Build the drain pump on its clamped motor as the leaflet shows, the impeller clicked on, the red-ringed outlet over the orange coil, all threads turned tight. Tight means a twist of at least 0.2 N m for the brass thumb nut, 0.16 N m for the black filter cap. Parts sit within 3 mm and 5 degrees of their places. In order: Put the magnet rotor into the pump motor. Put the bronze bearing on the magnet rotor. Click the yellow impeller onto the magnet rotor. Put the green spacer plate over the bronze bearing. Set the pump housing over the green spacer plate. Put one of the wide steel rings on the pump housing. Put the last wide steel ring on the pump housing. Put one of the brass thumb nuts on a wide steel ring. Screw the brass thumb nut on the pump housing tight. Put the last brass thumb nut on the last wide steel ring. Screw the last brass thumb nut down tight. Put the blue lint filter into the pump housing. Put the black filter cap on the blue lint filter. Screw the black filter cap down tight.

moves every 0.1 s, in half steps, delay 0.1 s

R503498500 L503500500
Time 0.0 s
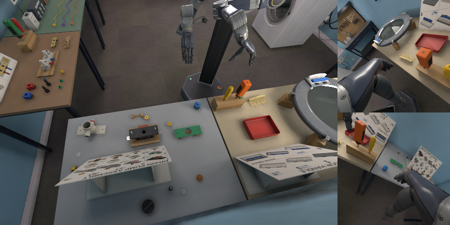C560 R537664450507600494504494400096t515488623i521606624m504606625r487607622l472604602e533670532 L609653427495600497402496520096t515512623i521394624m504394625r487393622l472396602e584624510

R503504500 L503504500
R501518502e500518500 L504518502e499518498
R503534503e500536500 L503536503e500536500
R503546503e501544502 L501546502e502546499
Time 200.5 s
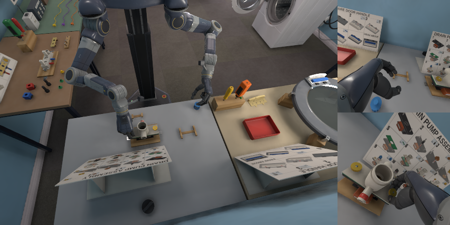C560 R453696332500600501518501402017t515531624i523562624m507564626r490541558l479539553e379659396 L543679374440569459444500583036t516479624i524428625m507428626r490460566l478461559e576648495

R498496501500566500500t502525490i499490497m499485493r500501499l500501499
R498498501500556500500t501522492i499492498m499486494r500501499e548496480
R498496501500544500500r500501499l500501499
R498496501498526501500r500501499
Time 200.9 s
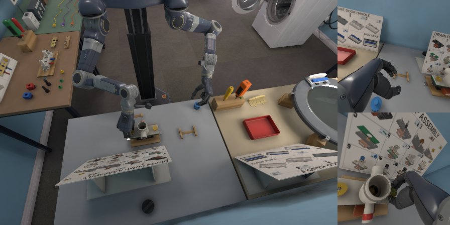C560 R453696332500600501469501405017t515531624i524562625m506564626r490542557l478541551e391659391 L543679374440569459444500583036t516479624i524428625m507428626r490460566l478461559e576648495

hold
hold
hold
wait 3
R497494503
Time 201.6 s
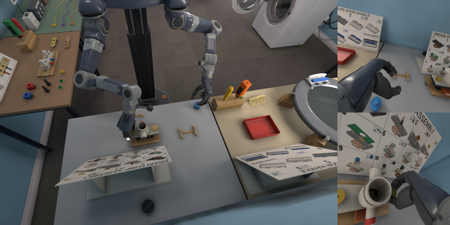C560 R453696332500600500465500406017t515531624i523562625m506564626r490542556l478541551e392659391 L543679374440569459444500583036t516479624i524428625m507428626r490460566l478461559e576648495

hold
Rt503523492i499491497l500501500
Rt503526489i498490496m499484492
Rt501514496i499495498m500491497
Rt499500500i499500500m500499500l500499500
Rt500498500i500502500m500502500
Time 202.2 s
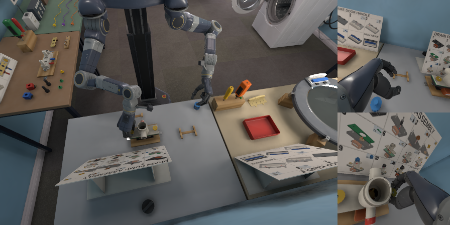C560 R453696332500600500465500406017t515531624i523562625m506564626r490543556l478542551e392659391 L543679374440569459444500583036t516479624i524428625m507428626r490460566l478461559e576648495

Rt500497499i500503500m500503499
Rt500497499i500504500m500504499
Rt500493500i500507500m500507500r500499502l501500501
Rr500497503l501498503
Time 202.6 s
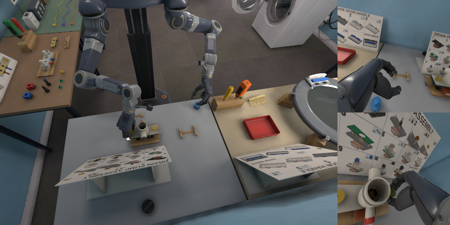C560 R453695332500600500465500406028t515526623i523568625m506569625r490542556l478541551e392659391 L543679375440569459444500583036t516479624i524428625m507428626r490460566l478461559e576648495

Rt500496501m500503500r500498506l501498505
Rr500499504l500499503
Rr500500503l500500502
R498500501502478499500r500500502l500500502
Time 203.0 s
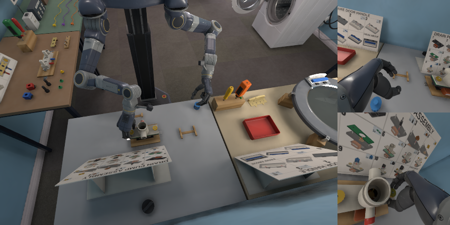C560 R453695332500600500465500406035t515522624i523571625m506572625r490540562l478539555e392659391 L543679374440569459444500583036t516479624i524428625m507428626r490460566l478461559e576648495

R498500501502440499500r500500502
R497500503500412500500r500500502e426496526
R495500504500404500500r500500502l501500502
R495498504499404498500r500500502
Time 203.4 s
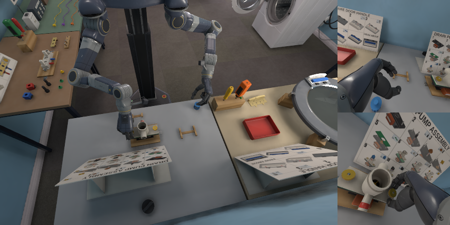C560 R453696332499600501513501401035t515522624i523571625m506572625r490540564l478539557e383659394 L543679374440568459444500583036t516479624i524428625m507428626r490460566l478461559e576648495

R497498503500406497500r500500502e449476510
R497498500500424497500l500500501
R499496498499460498500
hold
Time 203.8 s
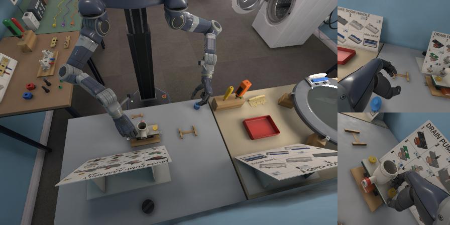C560 R453696332499600500568501426035t515522624i523571625m506572625r490540566l479539559e372654396 L543679374440569459444500583036t516479624i524428625m507428626r490460566l478461559e576648495

hold
Rt500508500i500494501m500492500
Rt500512500i500490501m500488500
Rt500512500i500489500m500487500
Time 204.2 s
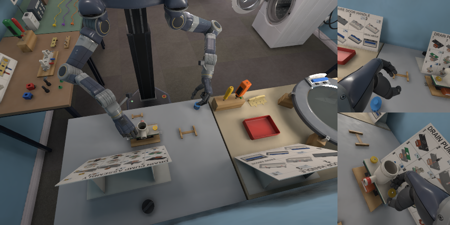C560 R453695332499600500568500427023t515528625i524567626m506565626r490540566l479539559e372654397 L543679374440569459444500583036t516479624i524428625m507428626r490460566l478461559e576648495

Rt500503499i500498499m500498499
Rt502514495i499495497m499495496r500500498l500500499
Rt503524490i498491496m499490494r500500497l501500497
R498498501500508500500
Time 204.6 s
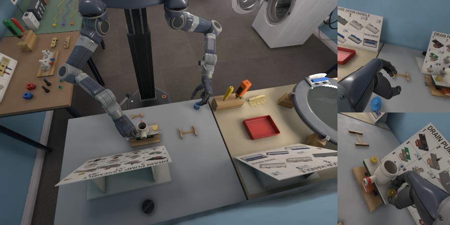C560 R453696332499600500568501427019t515530624i524564625m506563625r490540565l479539559e372654397 L543679374440569459444500583036t516479624i524428625m507428626r490460566l478461559e576648495

R498498501500526500500t502522492i499490497m500489496r500500497l501501497
R501498502500544500500i499489497r500500497l501501497
R501498502500556500500
R501498502500564500500t503523491r500500497l500500498e531510491
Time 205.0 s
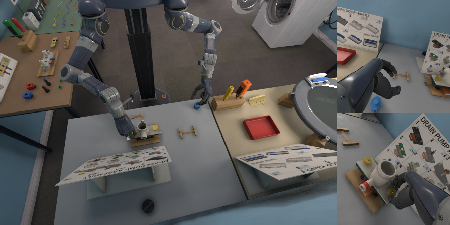C560 R453696332500600501544501410017t514531624i524563625m506563625r490540561l479540554e375657397 L543679374440569459444500583036t516479624i524428625m507428626r490460566l478461559e576648495

R501498502500570500500t504527490i497488496m499487494l500500498
R501498502498570501500t504530488i497486495m499485493r500501497l500500498
R500498500498568501500t505531487i497485495l500501498e554504477
R500498500500562500500
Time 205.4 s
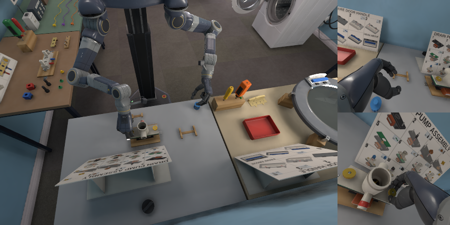C560 R453696332500600500500500400017t514532624i524563625m505563625r491540558l479540552e382659394 L543679374440569459444500583036t516479624i524428625m507428626r490460566l478461559e576648495

R498498501500554500500r499501499
R498498501500538500500
R498498501501518502500r499501499l500501499
Rt504528488i498486495m500486494r500501499
